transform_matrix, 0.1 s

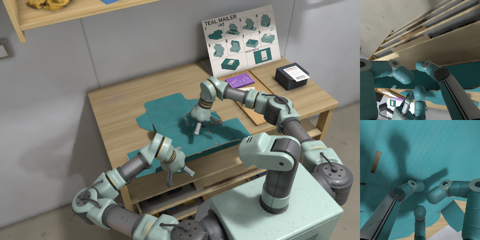R 631 -58 15, 1 35 -94, -1 94 35, 10, tips 0 0 146, 17 10 108, -16 9 108. L 445 80 42, 19 -37 -91, 5 93 -37, 10, tips 0 0 147, 17 -10 109, -16 -10 108. Base. Camera -318 356 1061, 69 -26 -68, -39 -92 -5
right matrix: -1.000 -0.009 0.007 0.631 -0.006 0.936 0.352 -0.058 -0.010 0.352 -0.936 0.015; gripper: 0.010; thumb: 0.000 0.000 0.146; index: 0.017 0.010 0.108; middle: -0.016 0.009 0.108
left matrix: -0.981 0.053 0.188 0.445 -0.021 0.929 -0.370 0.080 -0.195 -0.367 -0.910 0.042; gripper: 0.010; thumb: 0.000 0.000 0.147; index: 0.017 -0.010 0.109; middle: -0.016 -0.010 0.108
base: 0.000 0.000 0.000

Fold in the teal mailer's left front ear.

right matrix: -1.000 -0.006 0.000 0.630 -0.005 0.941 0.340 -0.060 -0.002 0.340 -0.941 0.003; gripper: 0.026; thumb: 0.000 -0.025 0.155; index: 0.016 0.010 0.109
left matrix: -0.971 0.156 0.181 0.448 0.095 0.947 -0.306 0.136 -0.219 -0.280 -0.935 0.037
